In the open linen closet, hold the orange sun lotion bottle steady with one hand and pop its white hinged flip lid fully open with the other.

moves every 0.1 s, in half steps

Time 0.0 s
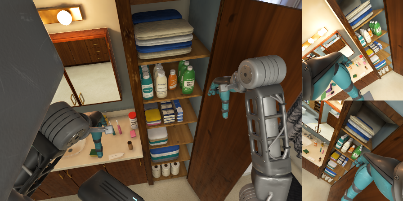C543 R552607358500600499487501599096t515488623i521606624m504606625r487607622e563629281 L452610329500600500514500401096t515512623i521394624m504394625r487393622e398620264

hold
B500500495
B500500481
B500500462
B500500447
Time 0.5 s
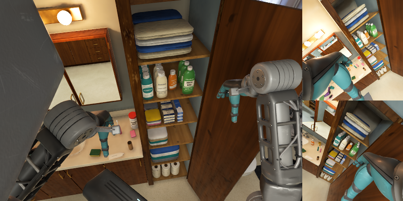C543 R561607352500600499494501600096t515488623i521606624m504606625r487607622e565629275 L459610330500600500507500400096t515512623i521394624m504394625r487393622e400620267

B500500438
B500500436
B500500441
B500500453
B500500470
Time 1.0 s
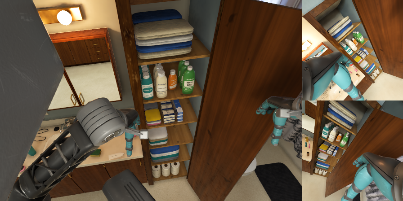C543 R583607330500600500515500599096t515488623i521606624m504606625r487607622e572629254 L479610329500600500487500401096t515512623i521394624m504394625r487393622e409620280

hold
hold
hold
hold
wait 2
Li499500500m500510500r500504501
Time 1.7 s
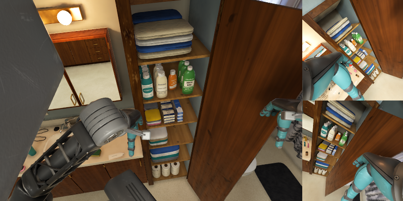C543 R584607329500600499515501599096t515488623i521606624m504606625r487607622e572629252 L480610329500600500486500401096t515512623i521394624m504394625r487393622e410620282

Li497500500m500534493r500524499
Li495500500m501555471r501557481
Li495500500m502548457r502559455
Lm502526462r503537450
Lm501507480
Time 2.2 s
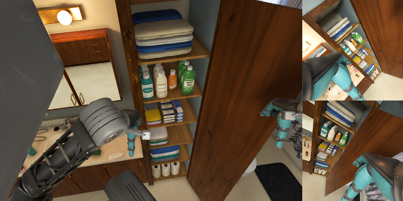C543 R584607329500600499515501599096t515488623i521606624m504606625r487607622e572629252 L480610329500600500486500401072t515512623i515395624m506455584r489459581e410620282

Lm500502493r501501489
Lm500500495r500500495
Lr500499496
B502500500
B508502500
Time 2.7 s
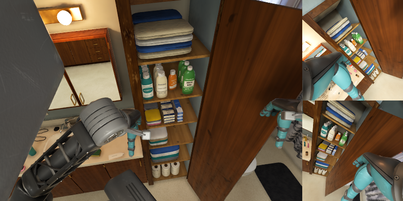C543 R584607329500600499515501599096t515488623i521606624m504606625r487607622e573629252 L480610329500600500486500401072t515512623i515395624m506456575r490460566e410620282

B517506500
B528509501
B539511501
B548513501
B554516500
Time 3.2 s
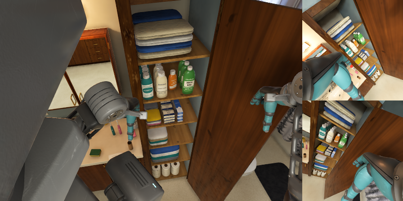C543 R582607346500600499515501599096t515488623i521606624m504606625r487607622e570629269 L477610346500600500486500401072t515512623i515395624m506456574r490459566e408620298

B560518500
B564518501
B567519501
B567520501
B566519501
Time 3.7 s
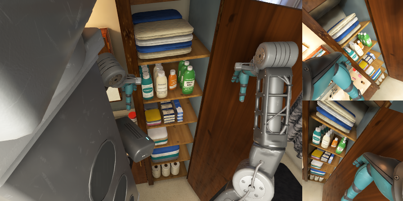C543 R577607381500600499515501599096t515488623i521606624m504606625r487607622e565629303 L472610380500600500486500401072t515512623i515395624m506456574r490459566e403620332

B563517501
B558516501
B552515501
B544513500
B535510500
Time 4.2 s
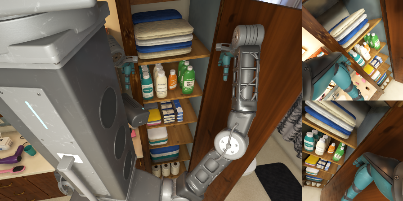C543 R573607411500600499515501599096t515488623i521606624m504606625r487607622e562629334 L468610411500600500487500401072t515512623i515395624m506456574r490459566e399620362

B525507500
B515504501
hold
hold
hold
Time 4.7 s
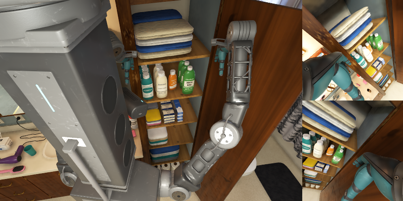C543 R572607419500600499515501599096t515488623i521606624m504606625r487607622e561629341 L467610418500600500487500401072t515512623i515395624m506456574r490459566e398620370

hold
hold
hold
hold
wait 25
Le501506513
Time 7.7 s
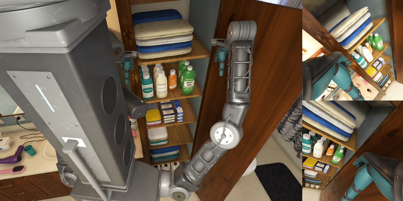C543 R572607419500600499515501599096t515488623i521606624m504606625r487607622e561629341 L467610418500600500487500401072t515512623i515395624m506456574r490459566e398620370

Le503510524
Le503512528
Le505512527
R501502495502502499500t500509501i500491501m500491500r500491500 L500502504501502502500t500491502i500515502e504514526
R504506484508504498500t500512501i500488501m500488500r500488500 L505508513505510504500t500488502i500516502
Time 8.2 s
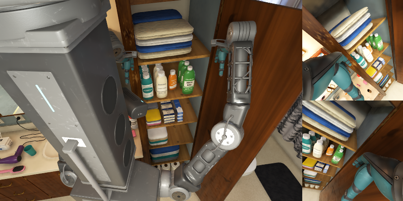C543 R572607418501600500515500599092t515493624i521600626m504601625r488601622e561629341 L467611419500600501485501401063t515507624i515403625m506456574r490459566e399623376

R507512473516508495500t500513501i500487501m500488500r500488500 L509516523510518508500t500487501i500508501
R509522464525510495500t500512500i500489500m500488500r500488500 L512524532513524511500t500491500i500504500
R511532459529510494500t500512500i500489500m500488500r500488500 L516534539516528511500t500495501i500508501m500500499
R513540460532508495500t500512500i500490500m500488500r500488500 L519542540518528515500t500500499i500501500m500501500
R512548465533506497500t500512500i500489500m500488500r500488500 L521550539519528517500t500491500i500508500m500500499r500500499
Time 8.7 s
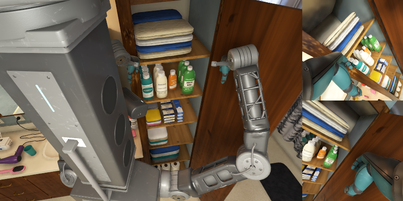C543 R575615410507597524523475594054t515512625i521582626m504582625r488582622e578641320 L471619428490598516463511408047t515496625i515412626m506457574r490459566e395627382

R513558471535502496500i500496500m500498500r500495500 L523558540522528517500t501476498i502521498m500500497r500500497
R513568478536498497500t500499500i500498500m500498500r500498500 L525566539522526517500t500499500i500499500m500500501r500501500
R512576486537496499500t500502499i500496499m500498499r500498500 L528574535523524519500t500509499i500490499m500500501r500500501
R511582496537492499500t501518497i500487498m500492499 L530580531523522519500t499514500m500500502
R509586507536488497500t500504500i500497500m500499500 L533586529525520518500
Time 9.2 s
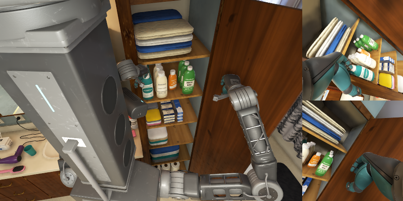C543 R578633407507583555519445581031t515526623i521570624m504574625r488576622e596674312 L478637439479590538441520422046t515495624i515412625m506456574r490460566e390633391

R507588519534486499500t500497501i500503501m500499501 L537592527526516520500
R503590528532484500500 L542598524527514519500
R497588539531482501500 L545598522527514519500e518514515
R493584551529480502500e479636519 L548598523528514520500e530510512
R489578560528478500500e472612512 L553596522528512520500e542510512
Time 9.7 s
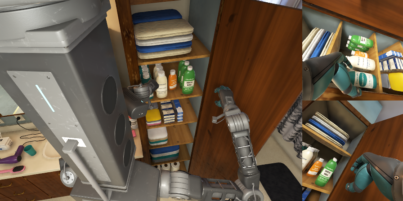C543 R577655418496564577507424564041t515519625i521575626m504575626r488576622e597715318 L489662446470573562427525436047t515496625i515411625m506456574r490460566e393637396

R481568567525476499500 L557596522528512520500e555514514
R474556574522478498500 L559588525529512522500e563518512
R467540578518480499500 L562582526528514523500e569520510
R461528579515482498500 L563572528528514523500
R455512580512484497500 L565562531527516521500e564544522
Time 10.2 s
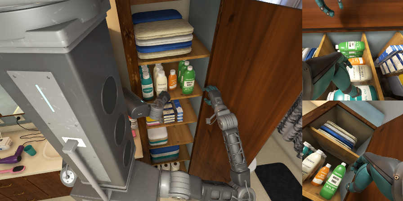C543 R568666438481550584495414550042t515519625i521575626m504575626r488576622e594726321 L505682454466547581416523451047t515496625i515411625m506456574r490460566e410642399

R451500575510486497500 L563552532524516521500e554566536
R453490565505490497500e521428524 L555538530520514518500e541568538
R458484555503492498500e513442534 L548528525517514518500e532560530
R462480550e499482561 L543522526516514516500e526556524
R463476547502496499500e485518585 L541520527514514515500e524554521
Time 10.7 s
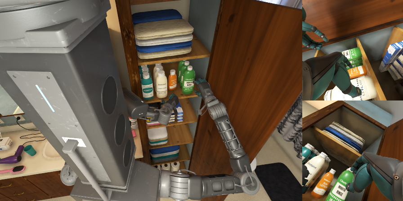C543 R557663453476548585490412547042t515519625i521575626m504575626r488576622e597713330 L519690461470528591407514465047t515496625i515411625m506456574r490460566e421658407

R453468551501496497500e473526604 L545516529515514517500e525554518
R446458558498498497500 L553512534518518519500e528558516
R441452558498500497500 L556510536519520521500e526558513
R445452549498500497500 L549506536516518519500e521550508
R459462533 L536504525510512513500e516534504
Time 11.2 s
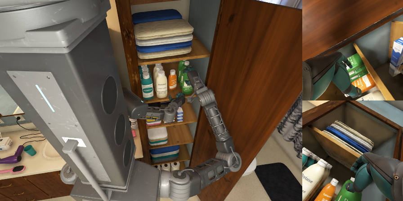C543 R543652467476550583486413548042t515519625i521575626m504575626r488576622e589715358 L532692470480510597402502480047t515496625i515411625m506456574r490460566e428672410

R480482517 L517502513506506506500e508518502
R496496505500502500500
hold
R500498500500500500500
R500500500
hold
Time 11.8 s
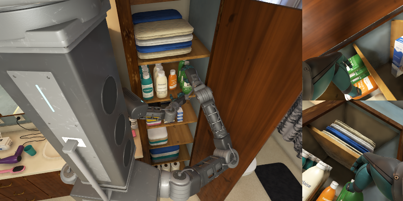C543 R541651468477550584486413548042t515519625i521575626m504575626r488576622e587713362 L533693471481508598402501481047t515496625i515411625m506456574r490460566e429674410

hold
hold
R502502499
hold
R502500499
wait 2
R497508511 L499502514498498501500e502516503
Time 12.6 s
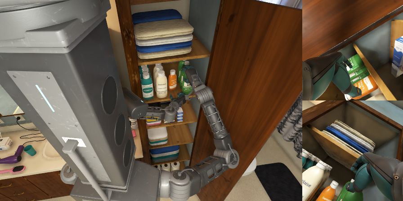C543 R542651468477550584486413548042t515519625i521575626m504575626r488576622e587714362 L533693471481508598402501481047t515496625i515411625m506456574r490460566e429674410

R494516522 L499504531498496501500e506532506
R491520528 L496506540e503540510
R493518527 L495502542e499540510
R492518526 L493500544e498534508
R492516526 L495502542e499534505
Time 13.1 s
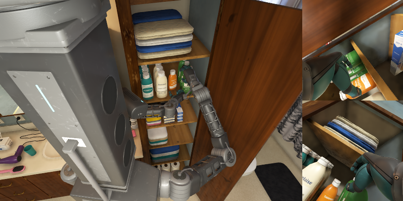C543 R540655474477550584486413548042t515519625i521575626m504575626r488576622e584716365 L532693481479509597402500479047t515496625i515411625m506456574r490460566e430683412

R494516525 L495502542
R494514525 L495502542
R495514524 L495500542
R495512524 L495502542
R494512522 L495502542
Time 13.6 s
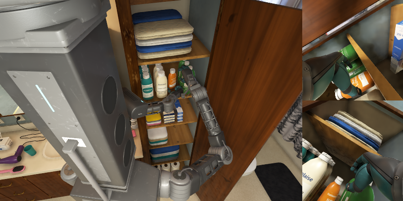C543 R538659480477550584486413548042t515519625i521575626m504575626r488576622e582717368 L530694492479509597402500479047t515496625i515411625m506456574r490460566e431687412

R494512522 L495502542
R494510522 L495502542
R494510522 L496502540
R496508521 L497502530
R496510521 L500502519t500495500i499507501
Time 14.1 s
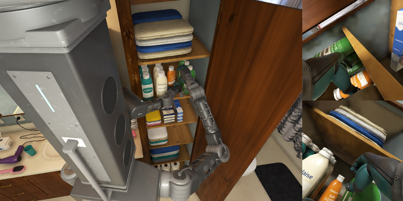C543 R537662486477550584486413548042t515519625i521575626m504575626r488576622e579718372 L529694502480509597402500480047t515496625i515411625m506456574r490460566e434689411

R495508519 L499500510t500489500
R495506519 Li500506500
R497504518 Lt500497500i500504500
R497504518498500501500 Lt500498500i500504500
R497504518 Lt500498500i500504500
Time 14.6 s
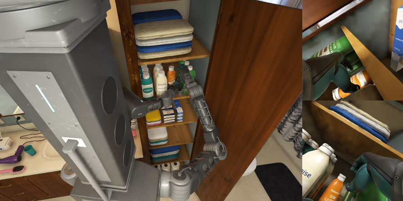C543 R536663491477550583486413548042t515519625i521575626m504575626r488576622e576717375 L529694503480509597402500480033t515487625i515420626m506456574r490460566e435689410

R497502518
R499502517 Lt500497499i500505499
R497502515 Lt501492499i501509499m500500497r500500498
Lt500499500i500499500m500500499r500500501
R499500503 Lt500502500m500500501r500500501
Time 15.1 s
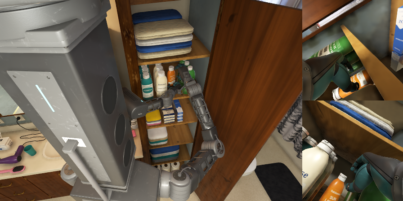C543 R535664495477550583487414549042t515519625i521575626m504575626r488576622e574717377 L529694503480509597402500480023t515480624i515428625m506456572r490460565e435689410

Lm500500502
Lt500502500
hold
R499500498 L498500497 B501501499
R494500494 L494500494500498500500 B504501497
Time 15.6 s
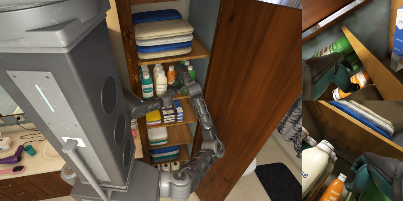C543 R535664495477550583487414549042t515519625i521575626m504575626r488576622e574717377 L529694503480509597402500480029t515484624i515423625m506456574r490459566e435689411

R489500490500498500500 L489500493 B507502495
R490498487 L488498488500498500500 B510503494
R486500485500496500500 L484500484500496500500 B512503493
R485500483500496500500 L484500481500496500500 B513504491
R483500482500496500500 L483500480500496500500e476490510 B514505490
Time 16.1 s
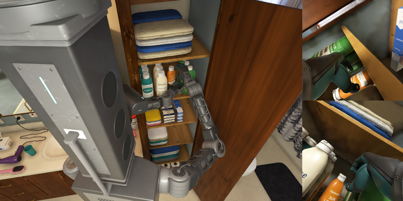C543 R536664495477550583487413548042t515519625i521575626m504575626r488576622e576718378 L529694503480509597402500480029t515484624i515423625m506456574r490459566e431688419

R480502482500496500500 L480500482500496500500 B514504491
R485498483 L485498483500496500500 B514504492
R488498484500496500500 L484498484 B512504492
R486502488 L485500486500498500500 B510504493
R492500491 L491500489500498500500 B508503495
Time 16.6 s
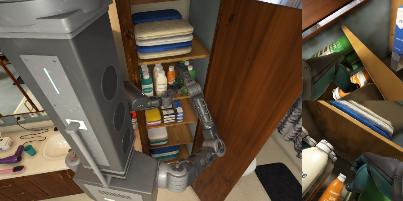C543 R535664495477550583487413548042t515519625i521575626m504575626r488576622e577719380 L529694503480509598402500480029t515484624i515423625m506456574r490459566e427687429

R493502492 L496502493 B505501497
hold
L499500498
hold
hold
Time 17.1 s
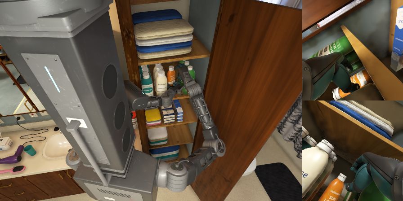C543 R535664495477550583487413548042t515519625i521575626m504575626r488576622e577719380 L529694503480509598402500480029t515484624i515423625m506456574r490459566e427687431

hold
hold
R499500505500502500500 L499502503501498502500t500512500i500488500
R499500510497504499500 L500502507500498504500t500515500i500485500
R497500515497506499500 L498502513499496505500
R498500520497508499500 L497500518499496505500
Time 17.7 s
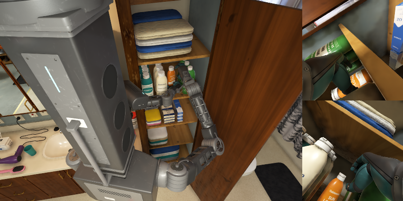C543 R535664497480551583488414550042t515519625i521575626m504575626r488576622e576719382 L528695505477509597403497478050t515498624i515408625m506456574r490459566e429687430

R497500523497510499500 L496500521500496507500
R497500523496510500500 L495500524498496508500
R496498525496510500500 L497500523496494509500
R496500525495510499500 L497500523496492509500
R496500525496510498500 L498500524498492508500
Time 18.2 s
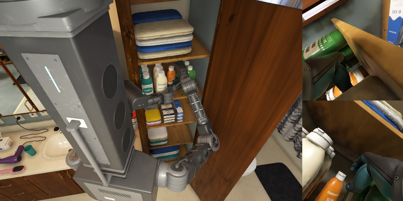C543 R535664504488555583492416554042t515519625i521575626m504575626r488576622e571718388 L527694511471509595405489472052t515499624i515408625m506456574r490459566e433686428

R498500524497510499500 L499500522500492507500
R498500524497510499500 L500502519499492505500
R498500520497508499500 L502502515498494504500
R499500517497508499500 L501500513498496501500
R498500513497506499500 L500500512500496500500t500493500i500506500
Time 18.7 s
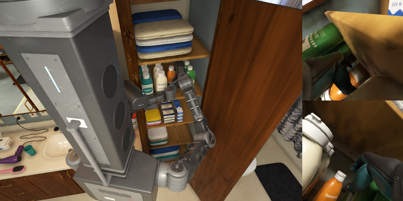C543 R535664509494557582496418557042t515519625i521575626m504575626r488576622e566716393 L527694516466509594407485467052t515499624i515408625m506456574r490459566e440687424

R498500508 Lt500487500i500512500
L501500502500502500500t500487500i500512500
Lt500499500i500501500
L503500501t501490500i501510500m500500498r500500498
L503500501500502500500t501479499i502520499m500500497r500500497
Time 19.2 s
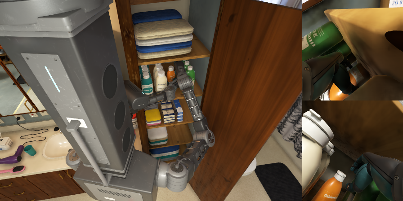C543 R535664510495557582496418557042t515519625i521575626m504575626r488576622e565715394 L527695516466509594407485468041t515492624i515415625m506456573r490459565e441687423

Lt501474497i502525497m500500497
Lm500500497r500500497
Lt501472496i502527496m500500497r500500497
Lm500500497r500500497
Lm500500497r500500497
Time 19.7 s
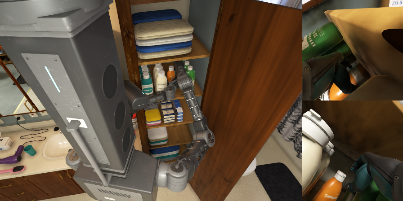C543 R534664510495557582496418557042t515519625i521575626m504575626r488576622e565716394 L527695516467509594406485468040t515491625i514415625m506456568r490459560e441687423

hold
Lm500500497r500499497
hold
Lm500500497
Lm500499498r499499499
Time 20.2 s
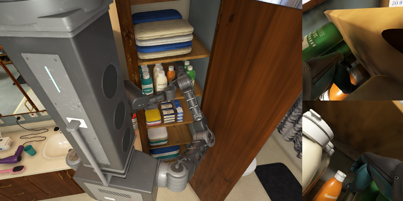C543 R535664510495557582496418557042t515519625i521575626m504575626r488576622e565716394 L527695516467509594406485468040t515491625i514415625m506456564r490458557e441687423

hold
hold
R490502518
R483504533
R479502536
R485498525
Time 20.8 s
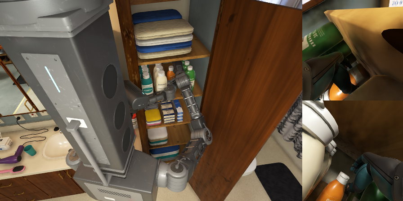C543 R532665515495557582496418557042t515519625i521575626m504575626r488576622e562714397 L527695516467509594406485468040t515491625i514415625m506455563r489458557e441687423

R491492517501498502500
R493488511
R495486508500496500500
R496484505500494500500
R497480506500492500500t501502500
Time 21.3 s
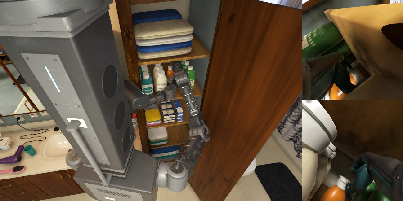C543 R530662518492557582495418557043t515517625i521575626m504575626r488576622e560711399 L527694517467509594406485468040t515491625i514415625m506455563r489458557e441687423

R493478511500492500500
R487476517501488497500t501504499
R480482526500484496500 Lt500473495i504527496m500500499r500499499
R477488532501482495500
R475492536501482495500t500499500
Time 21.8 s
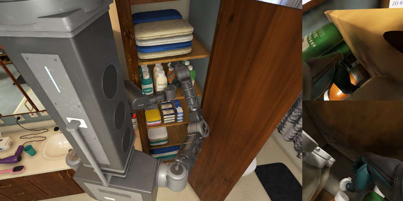C543 R526657523484557580486418556040t515520624i521575626m504575626r488576622e557703402 L527695516467509594406485468040t515490624i515415625m506455563r489457556e441687423

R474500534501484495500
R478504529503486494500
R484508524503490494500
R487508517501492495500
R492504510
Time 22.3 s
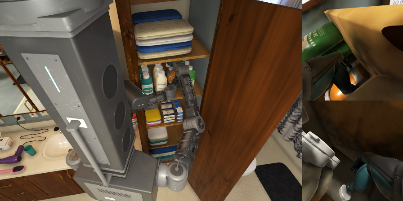C543 R521657530478557579475418552041t515519624i521575626m504575626r488576622e550697406 L527694517467509594406486468040t514490624i515415625m506455563r489457556e441687423

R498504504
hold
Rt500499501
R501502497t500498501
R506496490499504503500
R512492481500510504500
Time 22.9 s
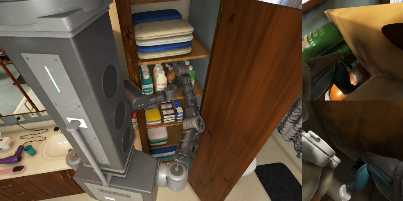C543 R521657530478557579476418552040t515520625i521575626m504575626r488576622e551698405 L527694517467509594406486469040t514490624i515415625m506455563r489457556e440687423

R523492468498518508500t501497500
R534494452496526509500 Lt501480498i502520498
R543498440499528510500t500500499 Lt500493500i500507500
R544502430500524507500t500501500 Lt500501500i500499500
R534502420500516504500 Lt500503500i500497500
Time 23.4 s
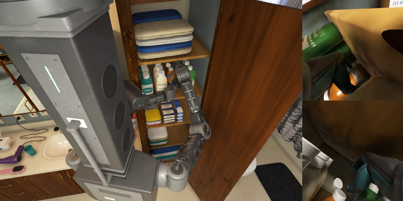C543 R530657517491557582493418557042t515518624i521575626m504575626r488576622e561707399 L527695516467509594406485469042t515492624i515414625m506455563r489457556e440687423

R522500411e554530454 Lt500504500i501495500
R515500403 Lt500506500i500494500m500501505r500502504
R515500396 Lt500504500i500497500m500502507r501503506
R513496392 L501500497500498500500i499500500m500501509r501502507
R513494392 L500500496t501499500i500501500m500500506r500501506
